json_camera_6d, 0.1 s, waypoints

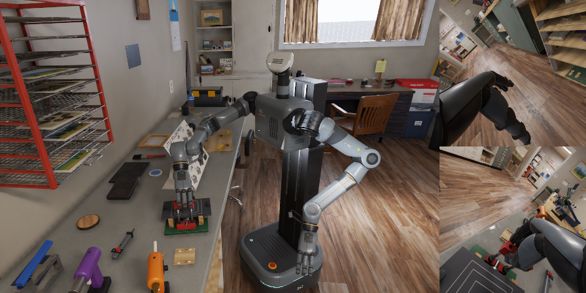R -134 232 1142, 4 92 39, 14 38 -91, 14, tips 17 32 123, 25 62 125, 6 62 124, -14 60 121. L 351 488 1168, 4 91 41, 33 -40 85, 96, tips 17 13 122, 29 -106 123, 6 -107 125, -18 -107 121. Base. Camera 1568, -4 -91 -41
{"right": {"position": [-0.134, 0.232, 1.142], "rotation": [0.990, -0.085, 0.111, 0.136, 0.382, -0.914], "gripper": 0.014, "thumb": [0.017, 0.032, 0.123], "index": [0.025, 0.062, 0.125], "middle": [0.006, 0.062, 0.124], "ring": [-0.014, 0.060, 0.121]}, "left": {"position": [0.351, 0.488, 1.168], "rotation": [-0.942, -0.107, 0.319, 0.334, -0.400, 0.854], "gripper": 0.096, "thumb": [0.017, 0.013, 0.122], "index": [0.029, -0.106, 0.123], "middle": [0.006, -0.107, 0.125], "ring": [-0.018, -0.107, 0.121]}, "base": [0.000, 0.000, 0.000]}

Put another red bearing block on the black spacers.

{"right": {"position": [-0.133, 0.238, 1.144], "rotation": [0.991, -0.083, 0.109, 0.133, 0.382, -0.915], "gripper": 0.000, "thumb": [0.020, 0.062, 0.111], "index": [0.023, 0.044, 0.118], "middle": [0.006, 0.056, 0.122], "ring": [-0.014, 0.055, 0.120]}, "left": {"position": [0.351, 0.489, 1.168], "rotation": [-0.942, -0.107, 0.319, 0.335, -0.399, 0.854], "gripper": 0.096, "thumb": [0.017, 0.013, 0.122], "index": [0.029, -0.106, 0.123], "middle": [0.006, -0.107, 0.125], "ring": [-0.018, -0.107, 0.121]}, "base": [0.000, 0.000, 0.000]}
